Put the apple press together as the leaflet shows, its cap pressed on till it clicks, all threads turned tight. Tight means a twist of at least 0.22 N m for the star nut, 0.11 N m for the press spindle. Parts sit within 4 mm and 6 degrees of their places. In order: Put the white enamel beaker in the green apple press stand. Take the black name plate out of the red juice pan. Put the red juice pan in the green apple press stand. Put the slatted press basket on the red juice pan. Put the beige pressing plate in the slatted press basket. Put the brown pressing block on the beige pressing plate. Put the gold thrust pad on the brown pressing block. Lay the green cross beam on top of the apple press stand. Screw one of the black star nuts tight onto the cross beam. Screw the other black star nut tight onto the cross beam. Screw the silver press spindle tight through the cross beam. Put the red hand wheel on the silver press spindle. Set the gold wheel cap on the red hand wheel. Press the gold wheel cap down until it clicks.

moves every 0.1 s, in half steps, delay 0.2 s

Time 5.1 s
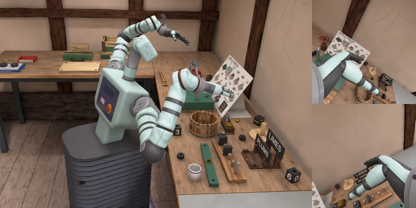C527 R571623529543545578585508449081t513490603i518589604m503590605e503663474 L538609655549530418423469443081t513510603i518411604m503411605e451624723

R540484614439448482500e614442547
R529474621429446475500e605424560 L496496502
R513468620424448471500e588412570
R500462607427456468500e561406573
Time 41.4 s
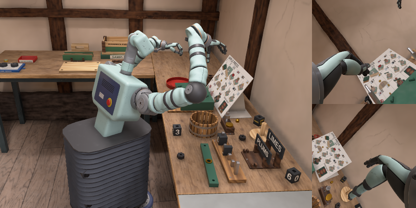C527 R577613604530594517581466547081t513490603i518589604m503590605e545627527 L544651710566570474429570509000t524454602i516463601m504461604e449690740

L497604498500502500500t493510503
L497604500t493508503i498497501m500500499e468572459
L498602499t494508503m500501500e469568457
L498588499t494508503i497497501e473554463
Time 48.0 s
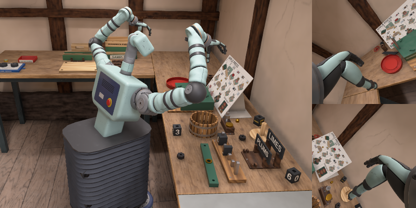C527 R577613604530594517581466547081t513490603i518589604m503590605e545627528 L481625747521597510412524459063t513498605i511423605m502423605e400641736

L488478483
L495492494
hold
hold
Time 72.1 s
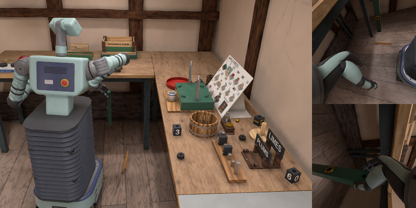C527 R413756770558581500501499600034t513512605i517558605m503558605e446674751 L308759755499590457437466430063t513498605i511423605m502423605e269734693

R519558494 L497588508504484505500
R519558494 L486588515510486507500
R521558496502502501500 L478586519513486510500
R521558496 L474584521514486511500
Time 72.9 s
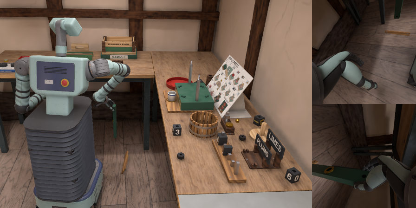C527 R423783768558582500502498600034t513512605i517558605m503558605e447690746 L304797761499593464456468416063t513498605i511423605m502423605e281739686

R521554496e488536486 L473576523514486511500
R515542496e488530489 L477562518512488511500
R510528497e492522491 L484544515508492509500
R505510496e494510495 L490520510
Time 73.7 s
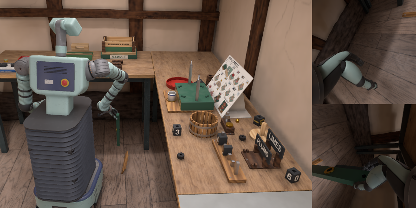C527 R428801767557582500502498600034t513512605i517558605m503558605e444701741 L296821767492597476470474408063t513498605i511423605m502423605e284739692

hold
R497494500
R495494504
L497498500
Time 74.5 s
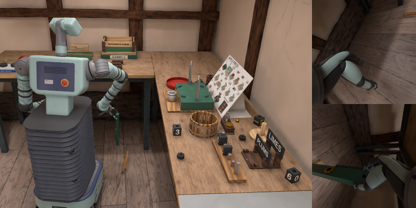C527 R428801768557582500502498600034t513512605i517558605m503558605e443702741 L296821768492597476470474408063t513498605i511423605m502423605e284739693

R498508496e531536475 L501510496e499512504
R496526495497500500500e561580448 L499526494497500500500e492532504
R499542494t499534490e565608436 L499542494e488548503
R501548498e551614428 L500550497e486552505
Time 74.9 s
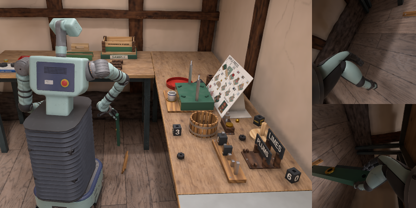C527 R427803767557582500502499600034t513512605i517558605m503558605e446705739 L296823767492597475470474408063t513498605i511423605m502423605e284740693

R501542498e537608430 L500550497e486550505
R501532498e527594440 L498540499e488550503
R500528500e519588447 L498532499e487550500
R499528502e511592441 L500532500e486550502
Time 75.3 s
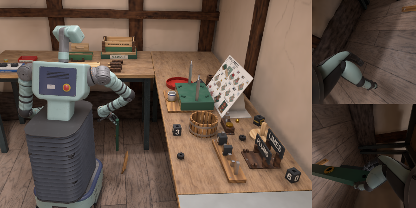C527 R427815767556583499502501600034t512512605i517558605m503558605e457729724 L296835766492596474470473408063t513498605i511423605m502423605e281751693

R500522503503500500500e502596430 L500528503e484550501
R502508504e496594422 L501514506503500500500e481548498
R502492504504500498500e483564432 L501498506e484524501
Re483526462 L499492504
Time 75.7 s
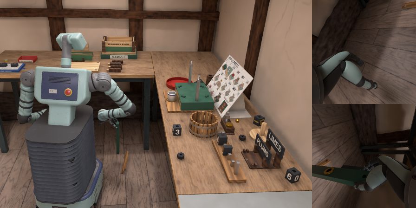C527 R427822767556583499502500600034t511512605i517558605m503558605e459749710 L296842767492596474470473408063t513498605i511423605m502423605e278762692

Rt502534490
hold
hold
R497516500
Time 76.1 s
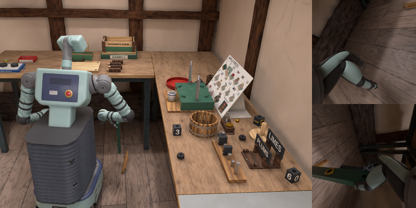C527 R428821768557582500502498600034t511512605i517558605m503559605e457758701 L296841768492597475470474408063t513498605i511423605m502423605e276765692

R494536501
R492546501
R490554500
R492556501
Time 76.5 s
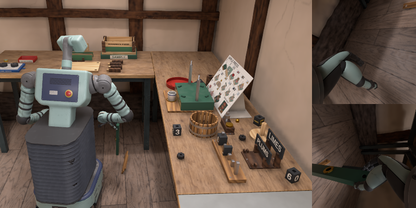C527 R427829768557582500502498600034t512512605i517558605m503558605e454759702 L296842768492597475470474408063t513498605i511423605m502423605e276765692

R492550501e469508525
R493538500
R494526501
R496520499
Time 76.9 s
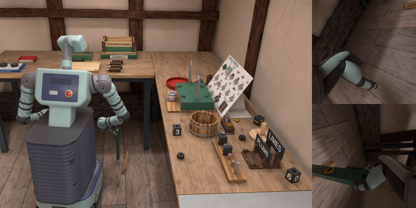C527 R425840769557582501502498600034t512512605i517558605m503558605e449761705 L296842768492597475470474408063t513498605i511423605m502423605e276765692

R496516499
R497514500
R497512500
R496504499
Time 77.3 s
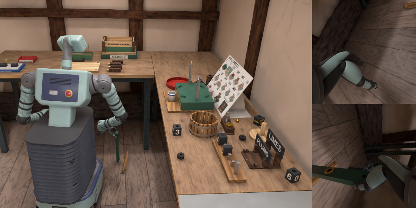C527 R425846769557582500502498600034t512512605i517558605m503558605e444762708 L296842768492597475470474408063t513498605i511423605m502423605e276765692

hold
R498494499
hold
hold
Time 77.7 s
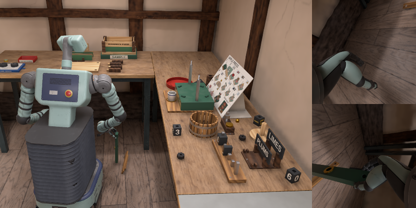C527 R424848769557582500502498600034t512512605i517558605m503558605e442763708 L296842768492597475470474408063t513498605i511423605m502423605e276765692

R500498500
R500502500
R498502499
R498502499
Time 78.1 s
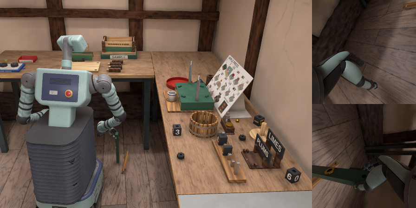C527 R425849769557582500502498600034t512512605i517558605m503558605e442763709 L296842768492597475470474408063t513498605i511423605m502423605e276765692

R498502499
R498502499
R500502500
R498502499
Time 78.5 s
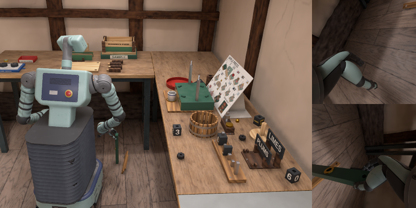C527 R424851769557582500502498600034t512512605i517558605m503558605e441763709 L296842768492597475470474408063t513498605i511423605m502423605e276765692

R498502499
R500504497
R498492499
Rt504534490i501479492
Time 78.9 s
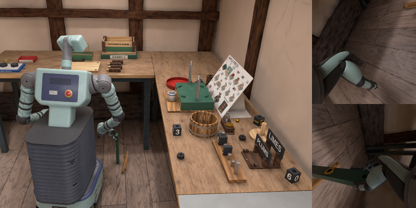C527 R424852769557582501502498600034t511512604i516558605m503558605e439763710 L296842768492597475470474408063t513498605i511423605m502423605e276765692

hold
R501494498
hold
hold
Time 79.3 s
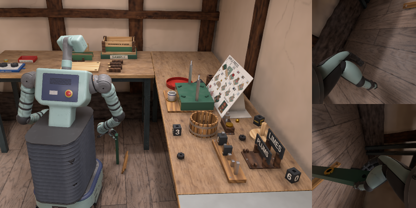C527 R424851769557582500502498600034t512511605i519557605m504558605e439763709 L296842768492597475470474408063t513498605i511423605m502423605e276765692

R500486500
R500476500
R503472500
R506472499
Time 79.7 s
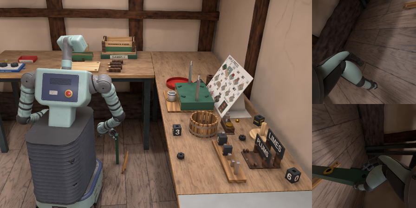C527 R424850769557582500502498600034t512511605i519557605m504558605e440763709 L296842768492597475470474408063t513498605i511423605m502423605e276765692

R508476499t503535490
R512478501
R516482502
R520488500
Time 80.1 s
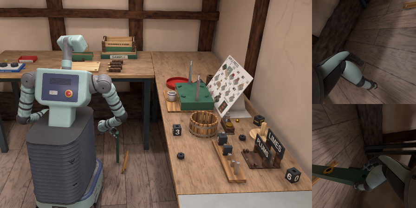C527 R426846769557583500502498600034t513511605i519557605m504558605e444762707 L296842768492597475470474408063t513498605i511423605m502423605e276765692

R520492497
R521492498
R521494498
R521494498
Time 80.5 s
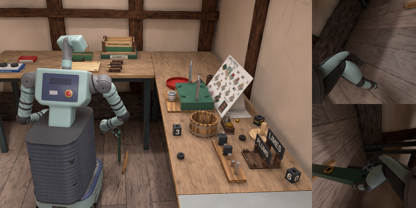C527 R431845769557582500502498600034t513511605i519557605m504558605e448761706 L296842768492597475470474408063t513498605i511423605m502423605e276765692

R521494498
R520494500e512492507
R520494500e511492508
R521492498e512492504
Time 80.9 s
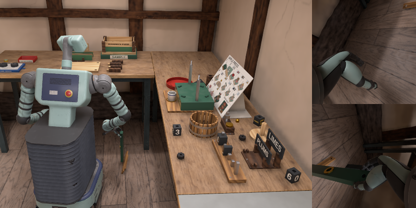C527 R435845769557582500502498600034t513511605i519557605m504558605e451760706 L296842768492597475470474408063t513498605i511423605m502423605e276765692

R521492498e512494501
R520494497e510496503
R521494498
R520494500
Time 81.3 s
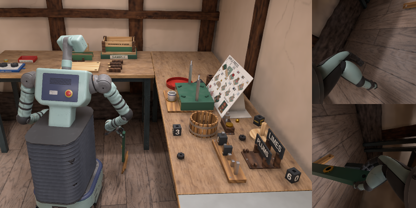C527 R441845769557582500502498600034t513511605i519557605m504558605e455758706 L296842768492597475470474408063t513498605i511423605m502423605e276765692

R520492500
R521492498
R521494498t503535489
R521494498
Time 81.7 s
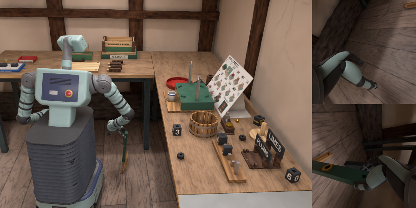C527 R446845769556583500502498600034t514511605i519557605m504558605e457756706 L296842768492597475470474408063t513498605i511423605m502423605e276765692

hold
hold
hold
hold
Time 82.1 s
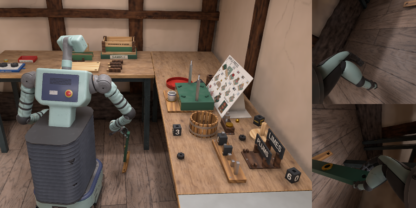C527 R448845769556583500502498600034t515511605i519557605m504558605e459756705 L296842768492597475470474408063t513498605i511423605m502423605e276765692

R487488498
R475486497
R470488497
R470490497
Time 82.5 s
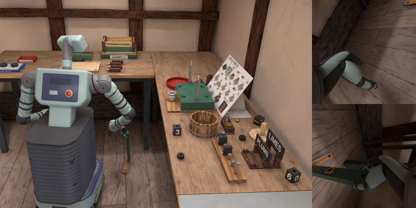C527 R446844769557582500502498600034t515511605i519557605m504558605e458756705 L296842768492597475470474408063t513498605i511423605m502423605e276765692

R470494497500498500500
R470496497
R472498497
R475504497e482508511
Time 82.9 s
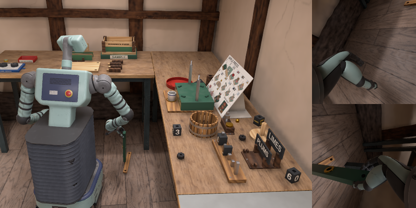C527 R440844768557582501501498600034t515511605i519557605m504558605e456758705 L296842768492597475470474408063t513498605i511423605m502423605e276765692

R487514498t500535490
R498518499
R511514498
R520506500
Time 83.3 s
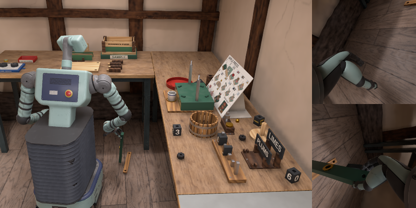C527 R437848768557582501501498600034t515511605i519557605m504558605e451760706 L296842768492597475470474408063t513498605i511423605m502423605e276765692

R526500499500498500500
R527494500
R529492504
R528492506
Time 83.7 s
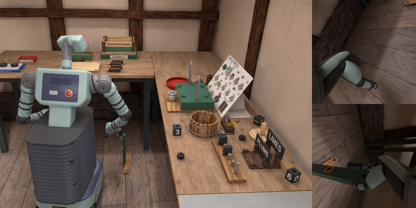C527 R442850768557582501500498600034t514511605i519557605m504558605e453759707 L296842768492597475470474408063t513498605i511423605m502423605e276765692

R528492509500498500500
R528494509
R528494509501498498500
R527492510501496498500
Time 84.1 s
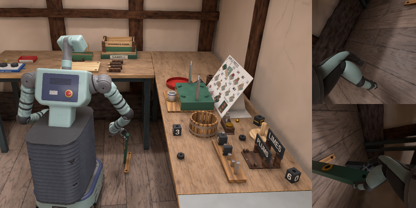C527 R448850770556583502499499600034t514511605i520557605m504558605e455757707 L296842768492597475470474408063t513498605i511423605m502423605e276765692

R526492509
R527492507500498500500e509490514
R528494509e508490516
R528494509501498498500e506492512
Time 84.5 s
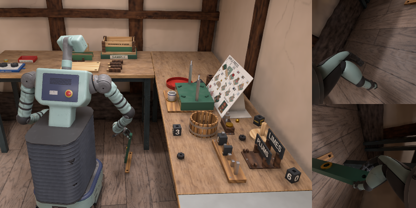C527 R455850772556583503497498600034t515511605i520557605m504558605e458755709 L296842768492597475470474408063t513498605i511423605m502423605e276765692

R528492509501496498500
R527492507
R527494507500498500500
R526492509500498500500
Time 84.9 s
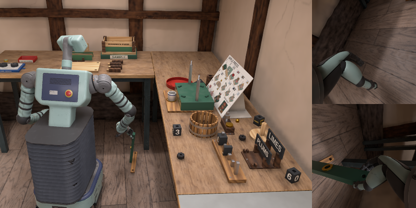C527 R460850774556582504495498600034t514511605i520557605m504558605e460753711 L296842768492597475470474408063t513498605i511423605m502423605e276765692

R527492510500498500500
R528492509500498500500
R527492507500498500500
R526492509500498500500
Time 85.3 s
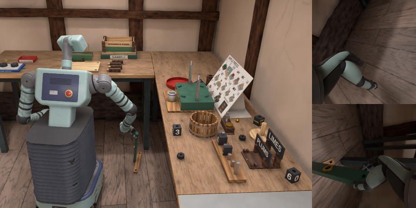C527 R468850776556583505494498600034t515511605i520557605m504558605e461752712 L296842768492597475470474408063t513498605i511423605m502423605e276765692

R526492509500498500500
R526492509501496498500
R524492508
R521492506
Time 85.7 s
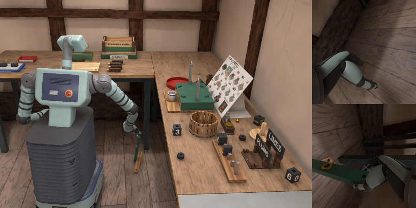C527 R473850778556583506492498600034t515511605i520557605m504558605e462751713 L296842768492597475470474408063t513498605i511423605m502423605e276765692

R516492505498498499500
R513492502
R512492501t499535489i497478492
R512492504
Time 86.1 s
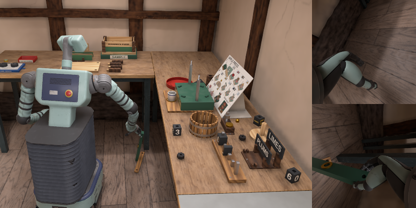C527 R478850780556583507490498600034t515511605i520557605m504558605e462750715 L296842768492597475470474408063t513498605i511423605m502423605e276765692

R512492504501498498500
R510492503
R510492503
R509492504
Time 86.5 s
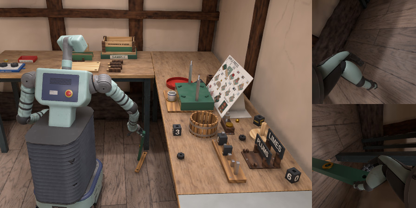C527 R480850781556582508490498599034t514512605i517558605m503558605e462750716 L296842768492597475470474408063t513498605i511423605m502423605e276765692

hold
hold
hold
hold
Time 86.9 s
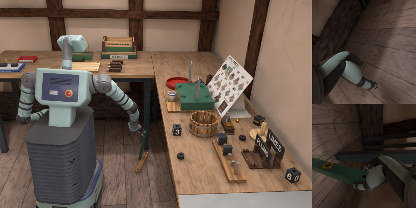C527 R482850781556582508489498599034t514512605i517558605m503558605e461750716 L296842768492597475470474408063t513498605i511423605m502423605e276765692

hold
R486492495
R472490491
R467490491t498534489i500478492e503498500
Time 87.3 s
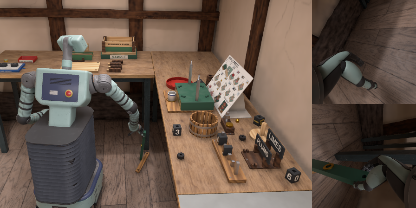C527 R482850781556582508489498599034t514512605i517558605m503558605e461750716 L296842768492597475470474408063t513498605i511423605m502423605e276765692

R467490488e503498500
R468488486e505500494
R468490483e504502491
R472492477
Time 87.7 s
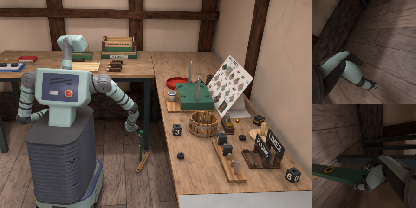C527 R474849779556582508489498599034t512512605i516558605m503558605e463750714 L296842768492597475470474408063t513498605i511423605m502423605e276765692

R477492473
R481492471
R483492470
R482492467
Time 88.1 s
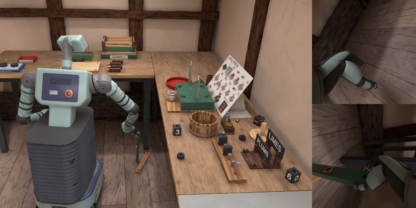C527 R469849774556582508489498599034t512512605i516558605m503558605e464750711 L296842768492597475470474408063t513498605i511423605m502423605e276765692

R485494466
R491496466500498500500
R497494468
R509494472500498500500
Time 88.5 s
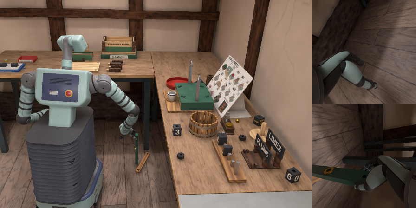C527 R466849766556582508489498599034t512512605i516558605m503558605e466750705 L296842768492597475470474408063t513498605i511423605m502423605e276765692

R521496478500496500500
R530496487
R532494494t502534490
R530492497e508492509
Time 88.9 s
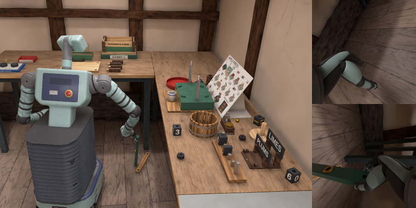C527 R469849761556583509487498599034t512512604i516558605m503558605e468749702 L296842768492597475470474408063t513498605i511423605m502423605e276765692

R527492497
R521492498
R515494496
R514492498
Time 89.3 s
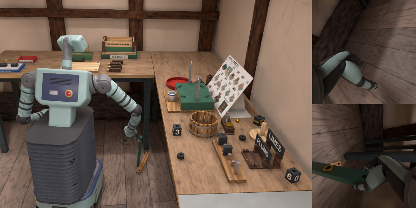C527 R476849761556583509487498599034t513512605i516558605m503558605e471747702 L296842768492597475470474408063t513498605i511423605m502423605e276765692

R514492498
R514492498
R514494498
R514494498
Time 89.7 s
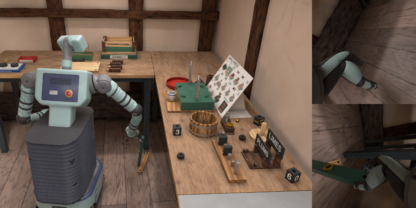C527 R479849760556583509487498599034t513512605i516558605m503558605e471747702 L296842768492597475470474408063t513498605i511423605m502423605e276765692

R514492498
R515492496
R515492496
R514492498
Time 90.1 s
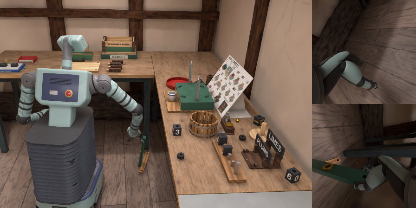C527 R482849760556583509487498599034t513512605i516558605m503558605e472746702 L296842768492597475470474408063t513498605i511423605m502423605e276765692

R514492498t499534490
R514494498
R512494497
R507492498
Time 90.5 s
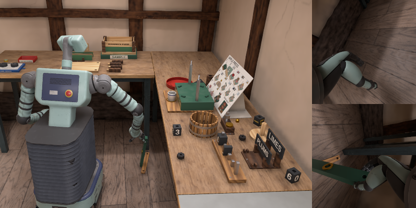C527 R486849760556583509487498599034t513512605i516558605m503558605e472746702 L296842768492597475470474408063t513498605i511423605m502423605e276765692

hold
hold
hold
R486492492
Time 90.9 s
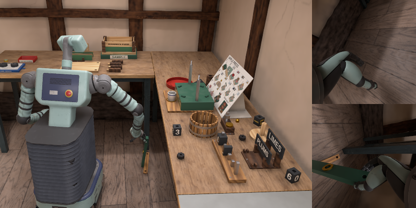C527 R487849760556583509487498599034t512512605i516558605m503558605e472746702 L296842768492597475470474408063t513498605i511423605m502423605e276765692

R474492485
R470492480
R471492479e502502494
R475492477
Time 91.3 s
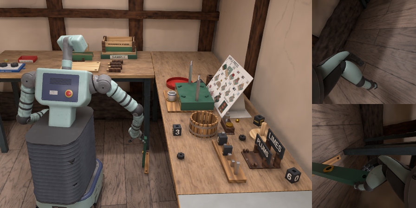C527 R483849757556583509487498599034t512512605i516558605m503558605e473746700 L296842768492597475470474408063t513498605i511423605m502423605e276765692

R479492472
R482492467
R484494468
R487494468
